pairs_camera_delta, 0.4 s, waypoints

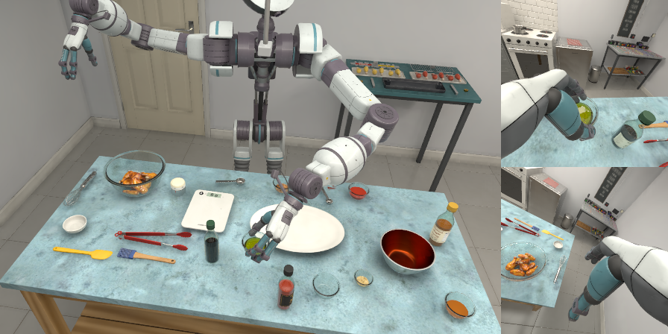R -676 -397 1491, -3 80 60, -32 56 -76, 119, tips 21 -14 152, 30 130 154, 6 130 155. L 7 240 1175, -66 58 47, 3 -61 79, 68, tips 21 -15 153, 30 -102 154, 6 -104 154. Base. Camera 1060, 3 -79 -61

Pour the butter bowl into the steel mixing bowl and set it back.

R: position x=+0 y=+0 z=+0 rotation rx=+0.0 ry=+0.0 rz=+0.1 thumb thumb_x=+0 thumb_y=+0 thumb_z=+0 index index_x=+0 index_y=+0 index_z=+0 middle middle_x=+0 middle_y=+0 middle_z=+0 | L: position x=+79 y=-56 z=-33 rotation rx=+0.1 ry=+0.2 rz=+0.2 grip=-15 thumb thumb_x=+1 thumb_y=-18 thumb_z=-2 index index_x=+0 index_y=+11 index_z=-1 middle middle_x=+0 middle_y=+7 middle_z=-1 | base forward=+0 left=+0 turn_left=+0.0
